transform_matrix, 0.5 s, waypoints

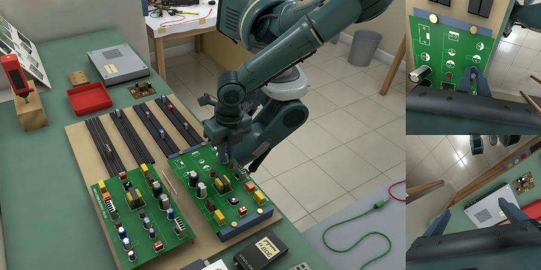R 401 -229 218, 0 0 -100, 0 100 0, 110. L 221 455 64, 1 -1 -100, -93 -37 0, 15. Base. Camera 371 1035 656, -12 -74 -66, -99 15 0
right matrix: -1.000 0.000 0.000 0.401 0.000 1.000 0.000 -0.229 0.000 0.000 -1.000 0.218; gripper: 0.110
left matrix: 0.371 -0.929 0.007 0.221 -0.928 -0.371 -0.012 0.455 0.014 -0.002 -1.000 0.064; gripper: 0.015
base: 0.000 0.000 0.000

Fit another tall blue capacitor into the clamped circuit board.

left matrix: 0.371 -0.929 0.007 0.221 -0.929 -0.371 -0.012 0.455 0.014 -0.002 -1.000 0.069; gripper: 0.030
